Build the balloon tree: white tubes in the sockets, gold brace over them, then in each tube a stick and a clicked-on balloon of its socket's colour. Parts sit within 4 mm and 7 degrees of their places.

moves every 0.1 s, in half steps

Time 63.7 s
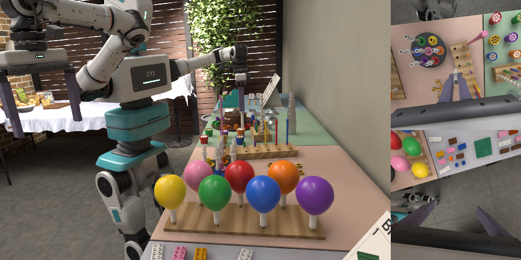C517 R413538405500600500444500417128e453482467 L545574565501600500513500599014e530511638

L396490457499506504500e511474468
L398498453499506504500e516476459
L399510449501506504500e522476440
L404522445499506502500
L413542444499506502500
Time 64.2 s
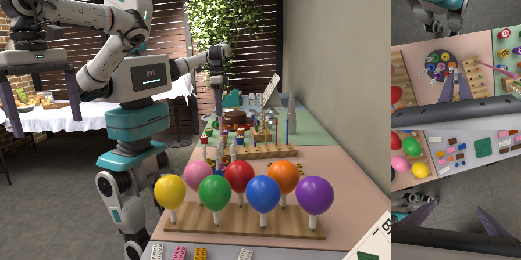C517 R413538405500600500444500417128e454482467 L518574552500600500518500598014e535505625

L423560447499506502500
L442574458
L462578468499504504500e516524440
L478566482499504504500
L492548491
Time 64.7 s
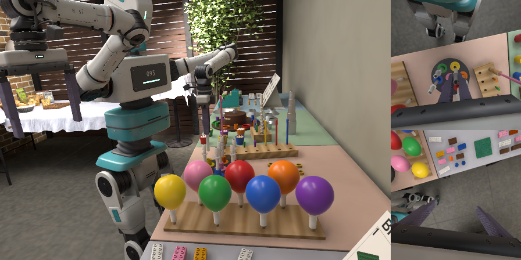C517 R413538405500600500444500417128e454482467 L505591543499600501522499598014e540509607

L499534497498502499500
L501524498
L500514500
L500508500
hold
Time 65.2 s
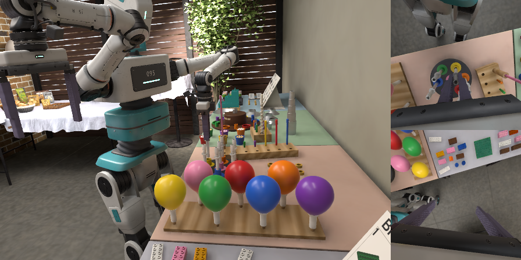C517 R413538405500600500444500417128e454482467 L504598542499600500523500597014e541512605

L500502500
hold
hold
L498510499
L498520499
L500526500
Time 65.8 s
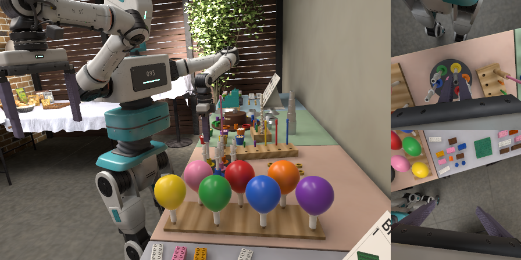C517 R413538405500600500444500417128e454482467 L504600542499600500523500597014e541513605

L500528500
L500530500
L500534500
L499532502
L499526504
